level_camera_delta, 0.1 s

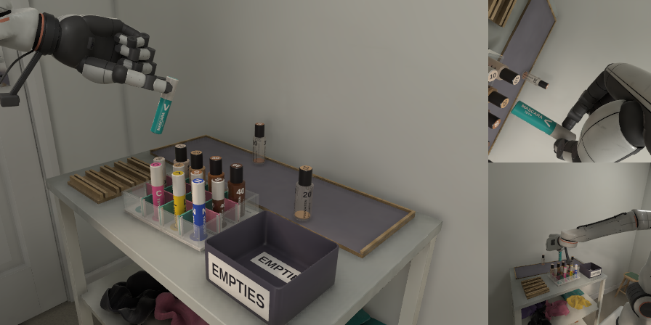R -148 147 732, 94 34 -4, 0 12 99, 6, tips 21 47 176, 22 84 178, 10 64 89, -14 61 80, -31 60 72. Base. Camera 1200, 0 38 92, 100 -1 0

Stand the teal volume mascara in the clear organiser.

R474502492505506485494t501511497i502489496m500500500r500500500l501500500 B500500500
